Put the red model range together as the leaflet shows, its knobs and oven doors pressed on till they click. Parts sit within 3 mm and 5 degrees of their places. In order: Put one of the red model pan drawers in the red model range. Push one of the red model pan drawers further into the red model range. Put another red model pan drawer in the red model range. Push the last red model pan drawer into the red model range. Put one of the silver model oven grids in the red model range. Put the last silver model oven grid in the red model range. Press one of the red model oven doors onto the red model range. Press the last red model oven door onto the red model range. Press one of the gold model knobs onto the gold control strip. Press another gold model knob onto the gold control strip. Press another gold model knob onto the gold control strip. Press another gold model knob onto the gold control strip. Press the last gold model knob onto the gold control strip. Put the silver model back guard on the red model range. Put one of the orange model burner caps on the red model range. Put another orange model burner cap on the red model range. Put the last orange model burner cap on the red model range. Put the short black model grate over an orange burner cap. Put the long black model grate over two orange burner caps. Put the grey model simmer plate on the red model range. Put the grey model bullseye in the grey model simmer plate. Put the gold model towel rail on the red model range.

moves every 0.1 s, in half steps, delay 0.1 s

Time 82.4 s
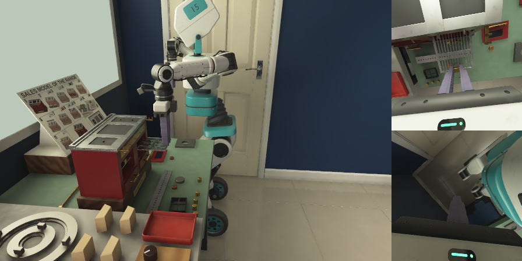C521 R465594683500600500561500421000e469528758 L472601476500600500513500599017e532532521

hold
hold
L492500501502502500500
L482500503
L468500504
L458500505
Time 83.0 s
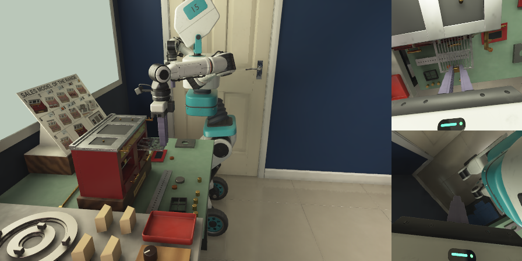C521 R465594683500600500561500421000e469528758 L469601476500600501514499599017e530533520

L451500507
L449500507500500502500
L458502505
L468504504
L480502503
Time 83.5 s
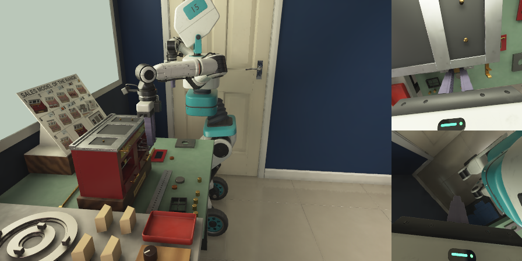C521 R465594683500600500561500421000e469528758 L457601478500600501513499599017e521534517

L488500501
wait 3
L500500500500500500510
L500500500500500500508
hold
hold
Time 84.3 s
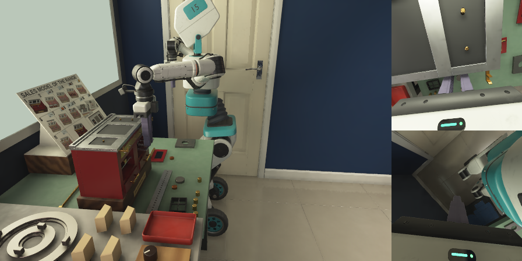C521 R465594683500600500561500421000e469528758 L454602478500600501514499599017e519535516

hold
hold
L504500500
L510500499
L522500498
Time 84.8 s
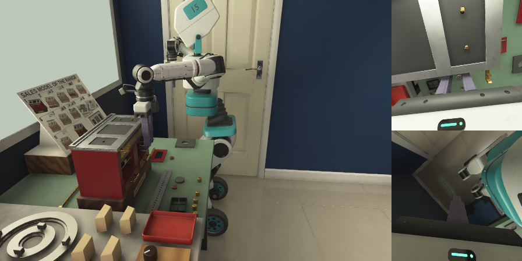C521 R465594683500600500561500421000e469528758 L455602478500600501514499599025e520535516

L534500496
L532500496499500510500
L516500497502498526500
L502500500505498538500
L498500500507500543500
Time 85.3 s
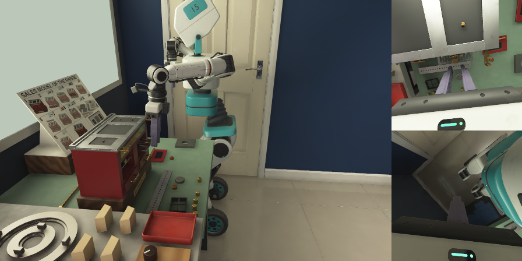C521 R465594683500600500561500421000e469528758 L461602477486599501513500599025e530534519

L496500500505500538500
L498500502504500526500
L498500500501500514475
hold
L500500500
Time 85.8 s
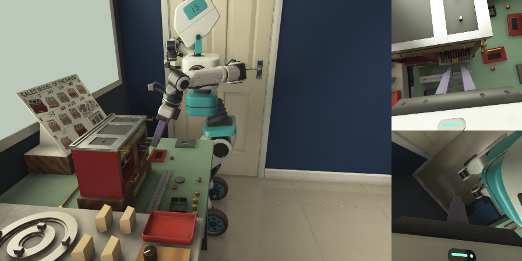C521 R465594683500600500561500421000e469528758 L460602477461592505513500599025e543542523

hold
hold
hold
L498500500
L496500502
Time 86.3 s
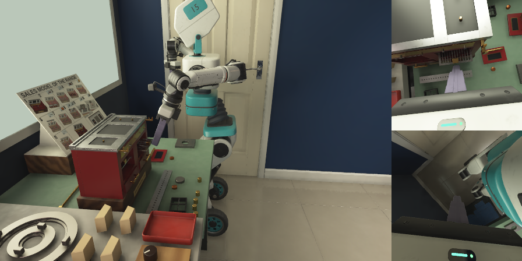C521 R465594683500600500561500421000e469528758 L460602477461592505513500599000e543542523

L488500501
L480500503
L476500502e485506489
L472500504
L472500504
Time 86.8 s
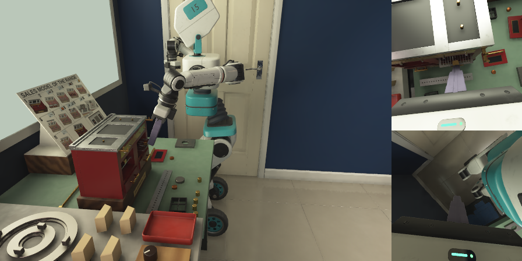C521 R465593683500600500561500421000e469528758 L456602478462592505513500599000e541542522

L472500504
L474500502
L480500501
L486500501
L494500502
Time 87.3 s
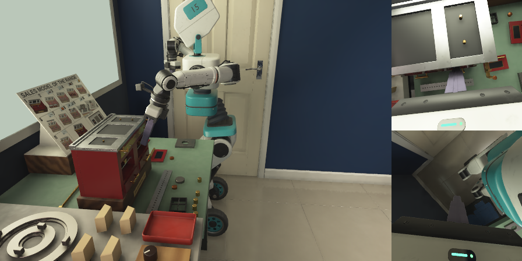C521 R465594683500600500561500421000e469528758 L449602479462592505513500599000e536542519

L498500502
hold
hold
L512498497
L524496496
L534480494502500500500
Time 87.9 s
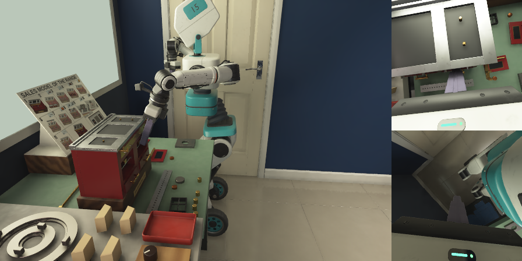C521 R465594683500600500561500421000e469528758 L449602479462592505513500599000e536542519

L536464494
L530462496
L518472497
L508486499
L502496500
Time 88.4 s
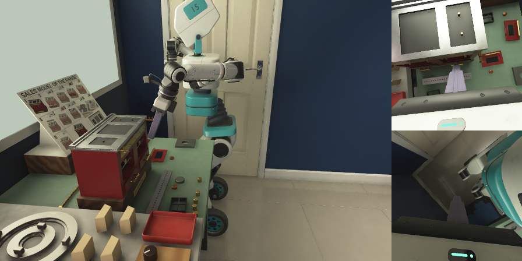C521 R465594683500600500561500421000e469528758 L457594477461592505513500599000e540540522

hold
L500500500
hold
B497500500
B492500500
B485500500
B479500500
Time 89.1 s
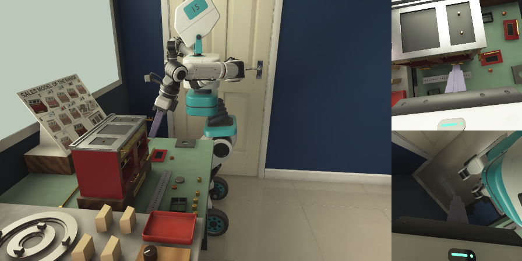C521 R466594683500600500561500421000e471528758 L459594477462592505513500599000e542540522

B473500500
B468500500
B462500500
B457500499
B452500499
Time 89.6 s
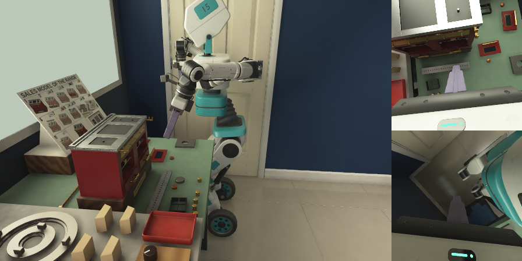C521 R482594681500600500561500421000e486528756 L475594475462592505513500599000e557540520

B448500500
B444500500
B440500500
B437500499
B434500499
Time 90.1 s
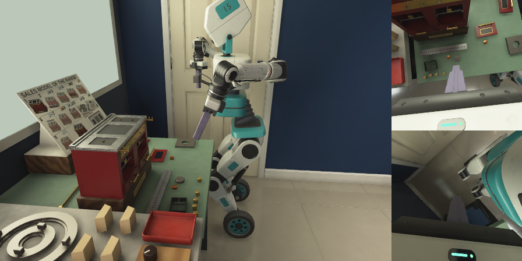C521 R511594677500600500561500421000e516528752 L504594472462592505513500599000e587540516

B432500500
B430500500
B429500500
B429500499
B428500499
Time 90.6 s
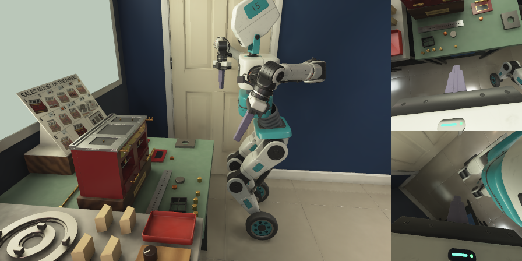C521 R549594672500600500561500421000e554528747 L541594467462592506513500599000e624540511

B428500500
B429500500
B431500499
B433500499
B435500500
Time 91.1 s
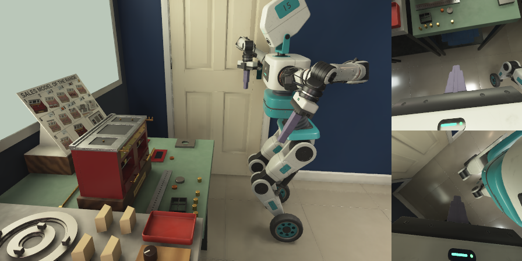C521 R589594667500600500561500420000e593528742 L580594462462592506513500599000e663540506

B438500500
B441500500
B445500500
B449500500
B453500499
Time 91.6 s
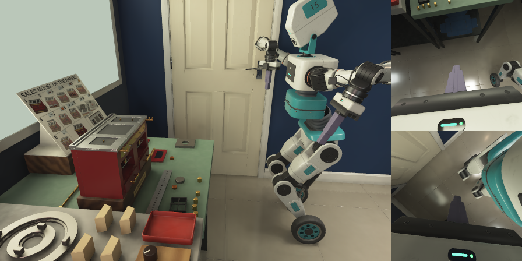C521 R622593663500600500561500420000e627528738 L614594457461592506513500599000e697540502

B458500499
B464500500
B470500500
B475500500
B480500500
